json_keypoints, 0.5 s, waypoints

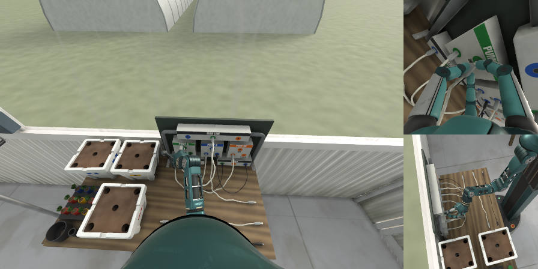R 598 56 1005, 82 -5 -57, 23 -88 41, 16, tips 0 -10 153, 17 10 153, -16 9 154. Base. Camera 108 -8 1694, 67 -7 -74, -10 -100 0
{"arm": {"points": [499.3, 61.7, 1073.5, 593.5, 71.5, 997.7, 601.8, 40.0, 1012.4], "thumb": [0.0, -10.4, 153.4], "index": [17.2, 9.9, 152.6], "middle": [-15.8, 9.1, 153.7]}, "base": [0.0, 0.0, 0.000]}

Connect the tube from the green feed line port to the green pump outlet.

{"arm": {"points": [505.9, 61.1, 1072.8, 601.8, 64.3, 1000.0, 606.7, 46.0, 1008.5], "thumb": [0.0, 2.6, 147.0], "index": [17.0, 10.0, 152.6], "middle": [-0.2, -1.1, 145.0]}}
